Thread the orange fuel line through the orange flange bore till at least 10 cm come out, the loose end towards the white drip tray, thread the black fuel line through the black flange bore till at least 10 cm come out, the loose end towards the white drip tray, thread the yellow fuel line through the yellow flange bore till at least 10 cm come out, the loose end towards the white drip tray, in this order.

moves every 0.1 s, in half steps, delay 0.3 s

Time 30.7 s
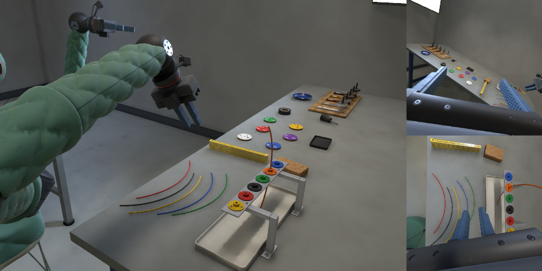C524 R498581455543588520587466464020e429552327 L428537606598507481483485403110e330648638

R463494503530522506500e503544478
R463496503530522506500e515554476
R470502504528522505500e502540480
R474504501525522506500
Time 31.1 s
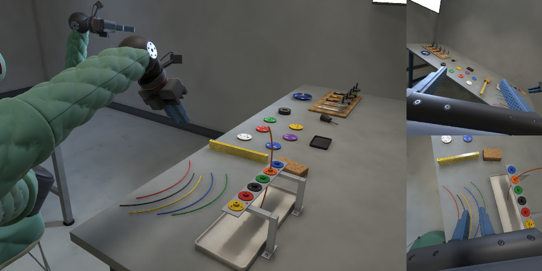C524 R490579455545583532578481441020e422556322 L428537606598507481483485403110e330648638

R479504502519516504500
R484502501513510502500
hold
R497500500
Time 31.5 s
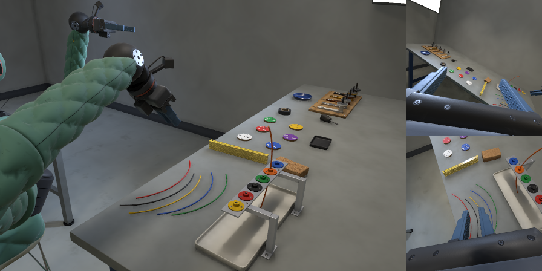C524 R484580456547578541569497427020e420565317 L428537606598507481483485403110e331648638

R497498500500500500500
hold
hold
R496502499 L496502499
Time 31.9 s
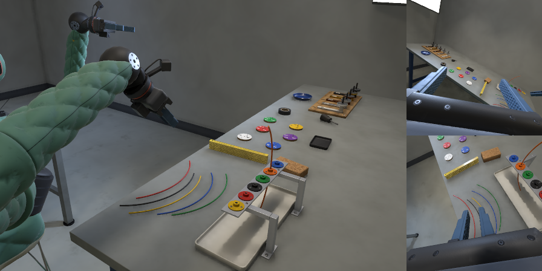C524 R483581456548577543566500425020e418566316 L428537606598507481483485403110e330648638

R498512499e508512503 L496514499e501520498
R498526499e508526503 L497526500e503534500
R497538500e507538505 L497538500e504546498
R497544500e508540503 L498544499e501550498
R496552499e508544503 L496552499e497558498
